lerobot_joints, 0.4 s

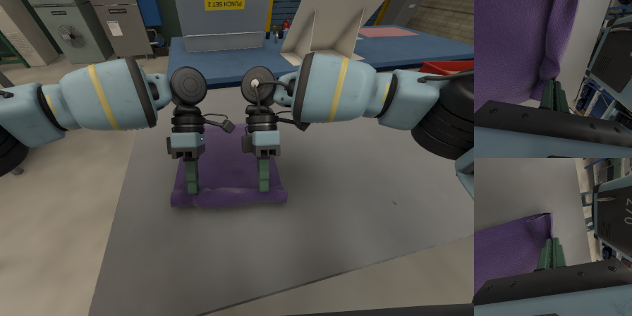R joints 131 19 -100 83 -48 101 -26, 438 -75 51, -64 -1 -77, -77 0 64, 3. L joints 130 20 -97 84 130 -103 -24, 440 83 52, -63 1 -77, -77 0 63, 3. Torso joints 280. Base. Head -3 48. Camera 231 -4 378, 67 -3 -74, -5 -100 0
{"right_j1.pos": 131.5, "right_j2.pos": 19.0, "right_j3.pos": -100.3, "right_j4.pos": 83.4, "right_j5.pos": -47.7, "right_j6.pos": 101.1, "right_j7.pos": -25.8, "right_grip.pos": 3, "left_j1.pos": 129.6, "left_j2.pos": 20.4, "left_j3.pos": -97.3, "left_j4.pos": 83.9, "left_j5.pos": 130.2, "left_j6.pos": -103.1, "left_j7.pos": -24.5, "left_grip.pos": 3, "t1.pos": 279.7, "forward.pos": 0.0, "left.pos": 0.0, "turn_left.pos": 0.0, "pan.pos": -3.0, "tilt.pos": 48.1}

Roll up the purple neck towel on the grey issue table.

{"right_j1.pos": 127.9, "right_j2.pos": 15.9, "right_j3.pos": -100.4, "right_j4.pos": 74.6, "right_j5.pos": -42.5, "right_j6.pos": 108.1, "right_j7.pos": -28.5, "right_grip.pos": 2, "left_j1.pos": 127.2, "left_j2.pos": 17.3, "left_j3.pos": -98.6, "left_j4.pos": 75.4, "left_j5.pos": 136.2, "left_j6.pos": -109.0, "left_j7.pos": -27.6, "left_grip.pos": 3, "t1.pos": 280.3, "forward.pos": -0.1, "left.pos": -0.2, "turn_left.pos": 0.0, "pan.pos": -3.0, "tilt.pos": 48.1}
